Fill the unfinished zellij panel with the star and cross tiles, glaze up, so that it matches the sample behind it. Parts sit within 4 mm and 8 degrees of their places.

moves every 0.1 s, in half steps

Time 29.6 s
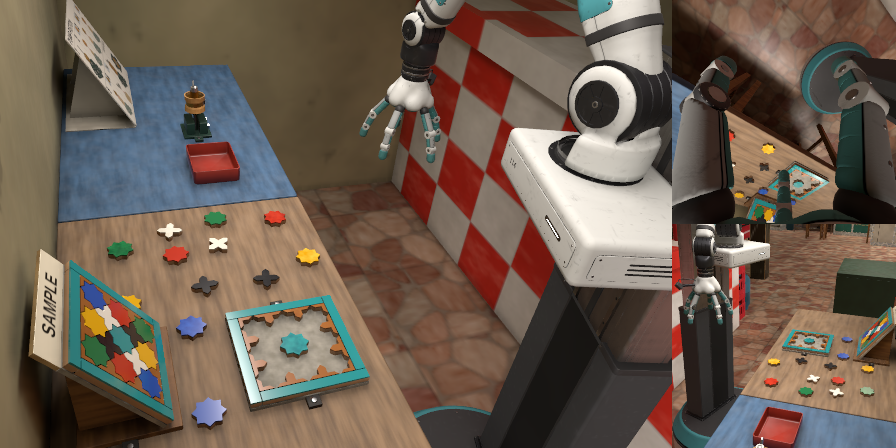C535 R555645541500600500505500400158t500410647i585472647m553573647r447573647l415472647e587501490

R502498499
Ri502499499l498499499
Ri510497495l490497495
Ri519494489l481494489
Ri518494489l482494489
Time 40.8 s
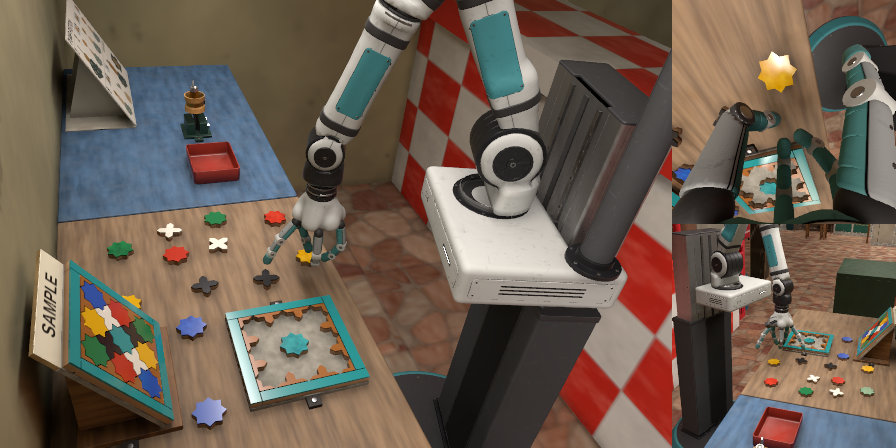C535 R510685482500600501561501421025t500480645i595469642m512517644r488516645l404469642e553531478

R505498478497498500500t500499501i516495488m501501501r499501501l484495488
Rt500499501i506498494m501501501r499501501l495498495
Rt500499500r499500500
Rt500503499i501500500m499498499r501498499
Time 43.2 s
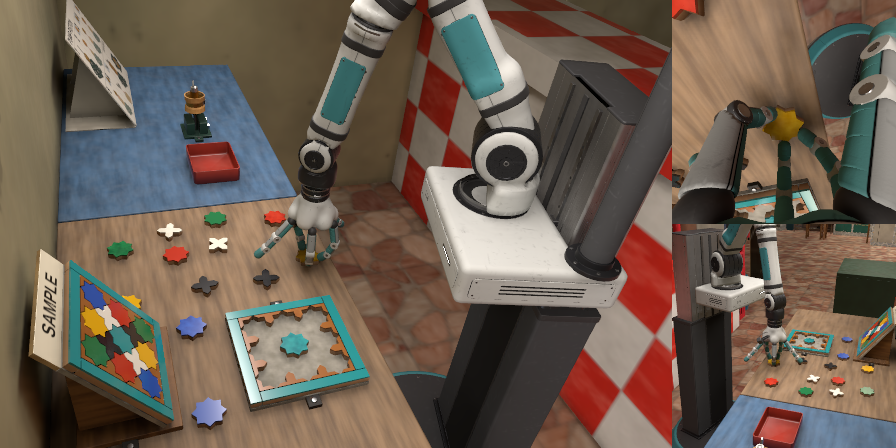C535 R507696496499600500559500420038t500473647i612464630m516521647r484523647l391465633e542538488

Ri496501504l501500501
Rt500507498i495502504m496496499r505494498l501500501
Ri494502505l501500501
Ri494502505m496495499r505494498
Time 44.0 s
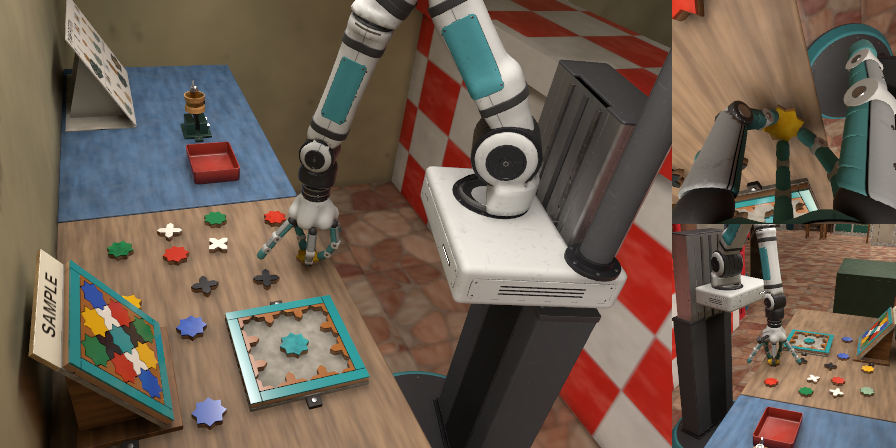C535 R508696496499600500559500420034t500476646i599468640m516520647r483520647l397466637e542538488

R503468500t500505498i494502503m496496498r506495497
R505456485i494502504
R507452462500498500500i494502503l504502502
R510462434500496500500l504502502
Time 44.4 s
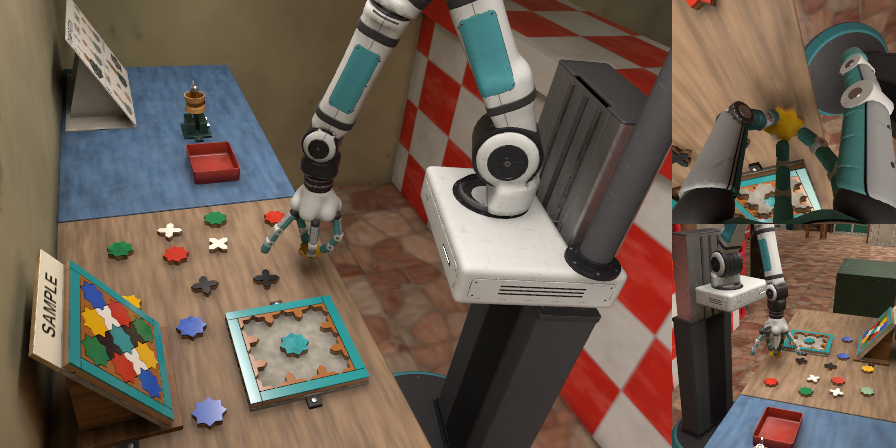C535 R508687491499600500560501420034t500477646i592470644m516520647r483520647l404469642e550533484

R514476412500496500500l504501502
R518490401499496498500i499500501l505501502
R518496398499496498500t500505498i499500501m494495497r506495497l505501502
R518498398499496498500t500506497r507494497
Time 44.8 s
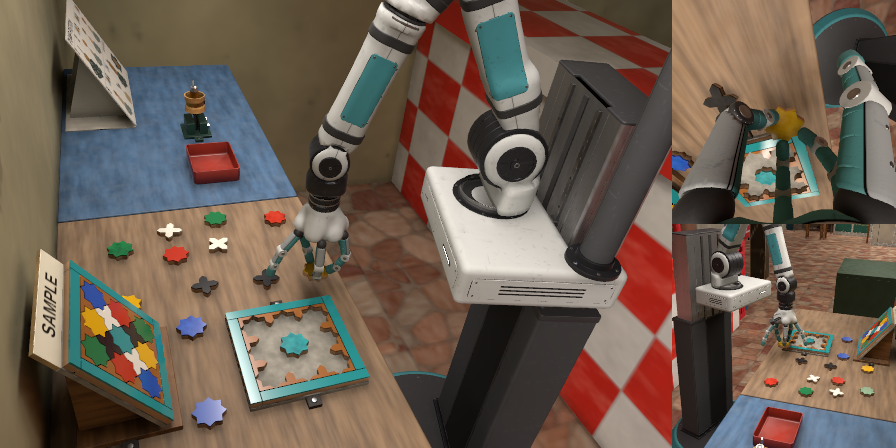C535 R511685472500600501562501422034t500477646i591470644m516520647r483520647l409470644e555530474

R518498398498496501500l502501501
R518500398498496501500
R518500398497496500500r507494496
R518504406497496500500i499500500
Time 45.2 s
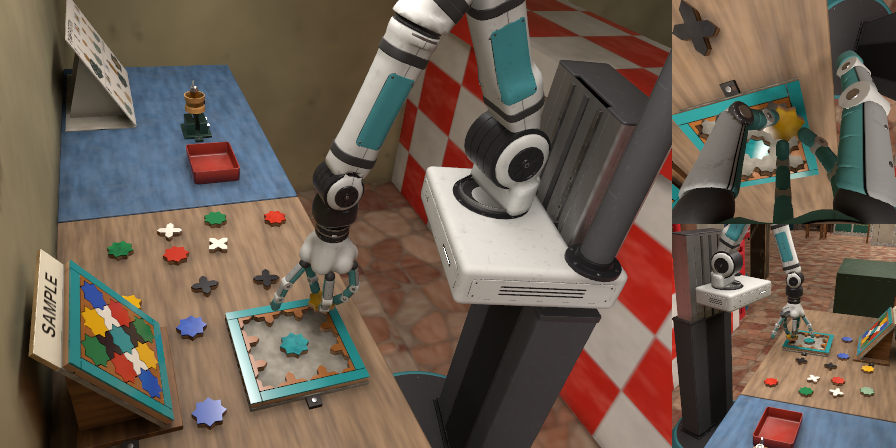C535 R515685448499600501565501424034t500477646i590470645m516520647r483520647l410471645e556530464

R515508416497496500500
R511514436499496498500
R506516458499496498500
R504510480
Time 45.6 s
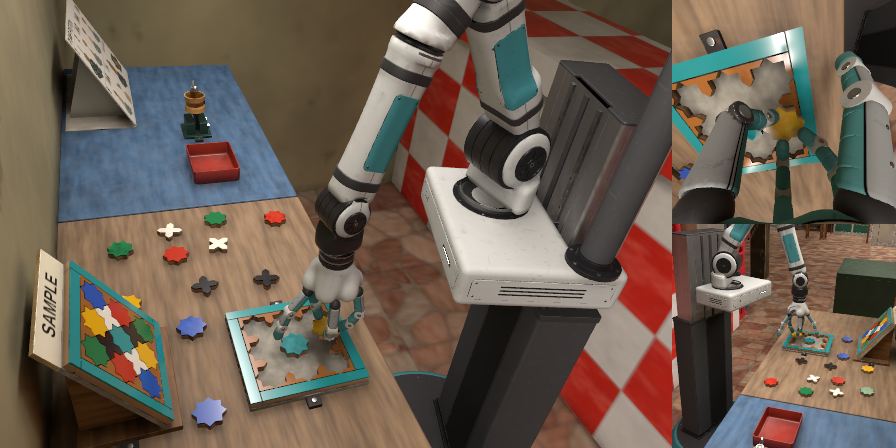C535 R517688436500600501567501426034t500477646i589471645m517519647r483520647l411471645e554532456

R503502495t500504498m495497498r505496497
hold
Ri501500500l499500500
hold
R500500500
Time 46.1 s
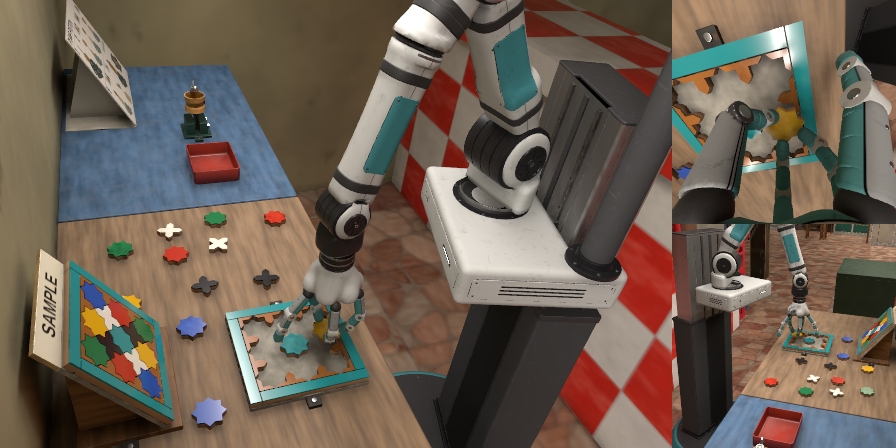C535 R517688435500600500567500426034t500477646i590470645m517520647r483520647l410471644e554533455

R497504497
R497506497498498501500
R500510500
R503512503
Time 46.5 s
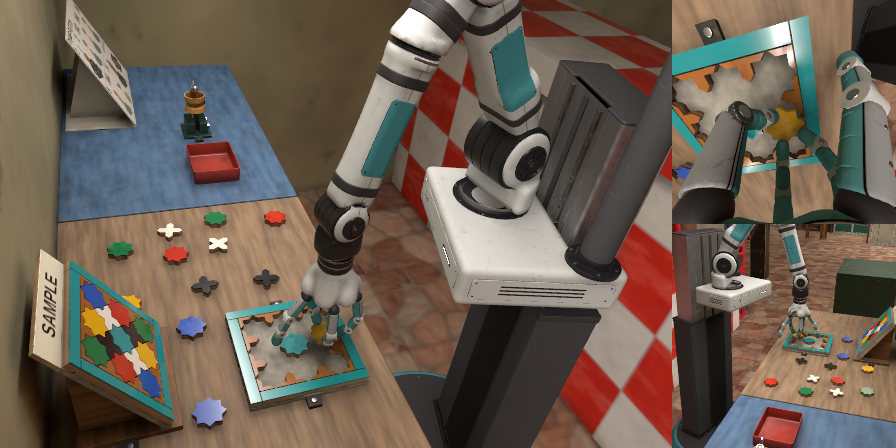C535 R517690434499600500568500426034t500477646i590470645m517520647r483520647l409471645e553534454

R501514502
R501512502
R501512502i500500499
Rt500502499i504499498m496498498r504497498l496499498
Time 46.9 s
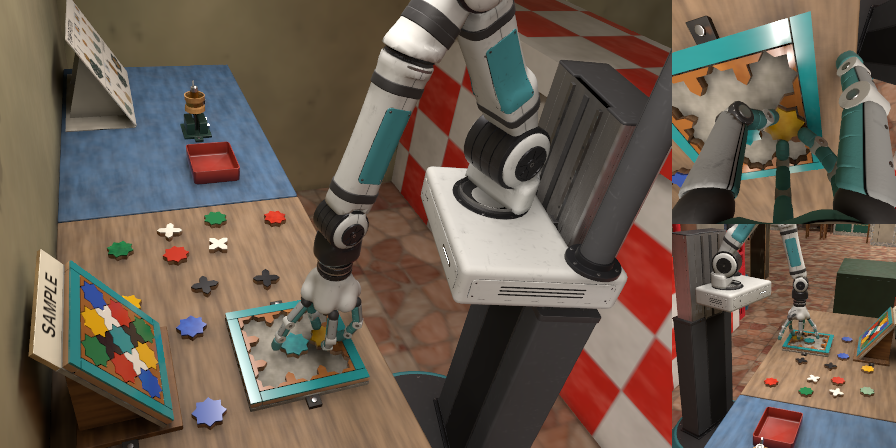C535 R517693434499600500568500426034t500477646i590471645m517520647r483520647l409471645e550536453

R501502502t500496500i513496492m500503499r501502499l487496492
Rt500491501i520494486m503507500r498507500l483494489
Rt500490501i518494487m504508500r497508500l485495489
Rl489496491
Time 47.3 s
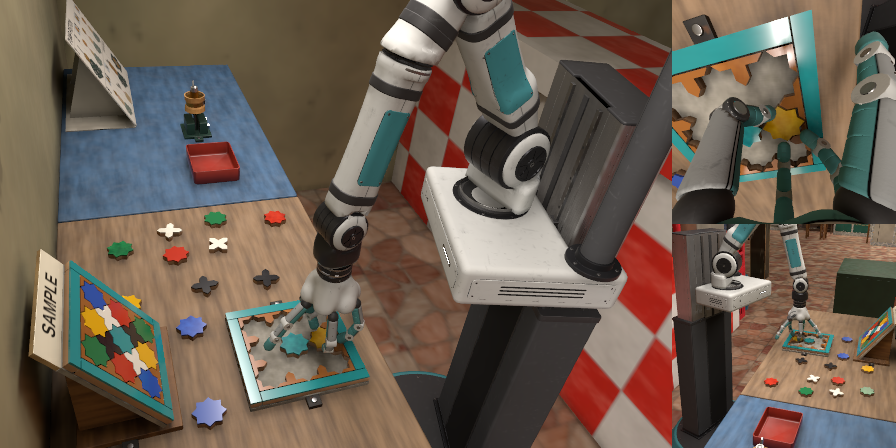C535 R517693434499600500568500426045t500469646i608465633m518525646r482525647l394466635e549536453

Rl493498494
Rr499501500
hold
hold
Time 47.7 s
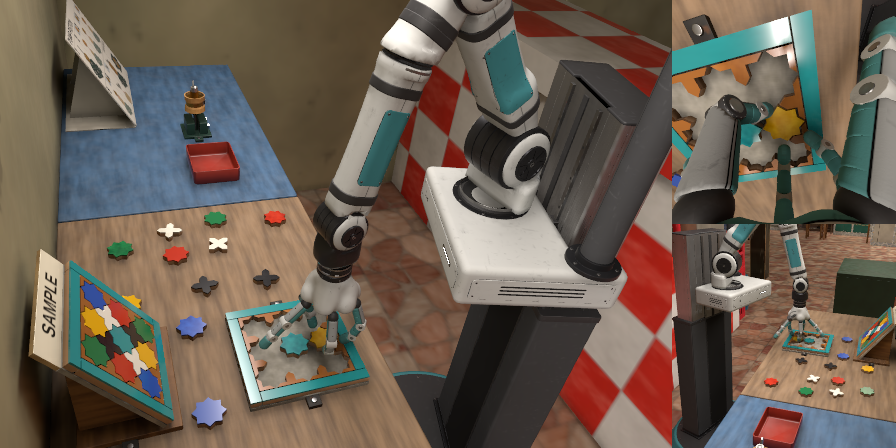C535 R517693434499600500568500426052t500466647i613463629m520527646r480527647l387464629e549536453

R503480503t500499500m500501500r499501500
R500464500500498500500
R486458486500490500500
R467464470500480500500
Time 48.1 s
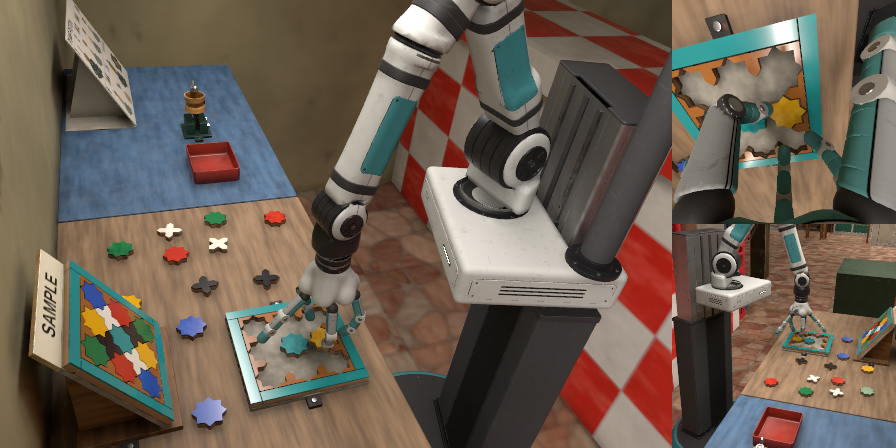C535 R516688433499600500570500428053t500465647i613463629m520528646r480528647l387464629e554533455

R446478452500474500500
R431490438500474500500
R426498432502474499500
R425500430500474500500
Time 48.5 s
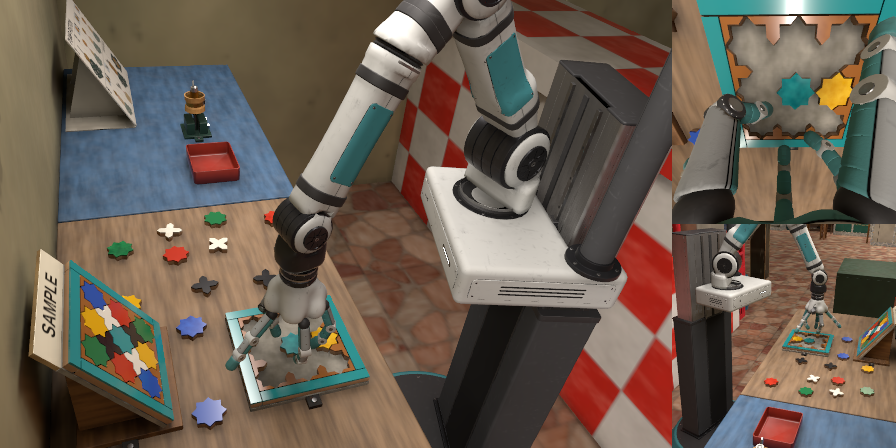C535 R500685418500600501584500445054t500465647i613463629m520528646r480528647l387464629e549537450

R425498433498474501500
R425498433498474501500
R426498432498474501500
R427500433498474501500
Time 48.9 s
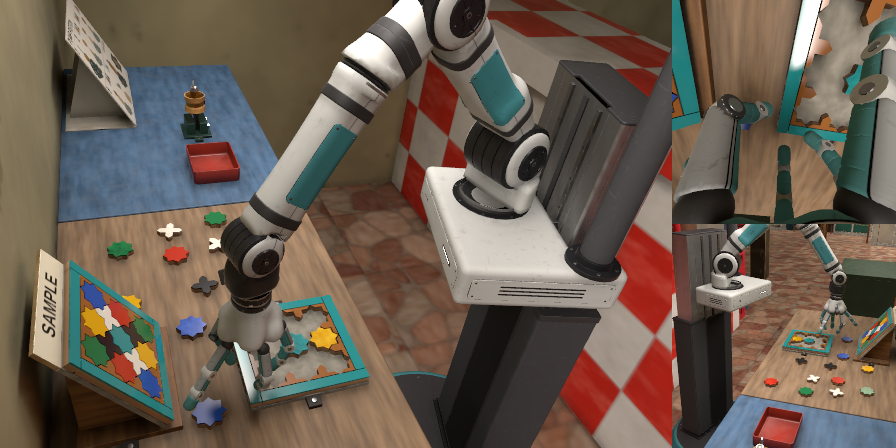C535 R483685403500600500593500463054t500465647i613463629m520528646r480528647l387464629e541545442

R433508439498474501500
R443518449500476500500
R459520461500478500500
R475516477498480501500
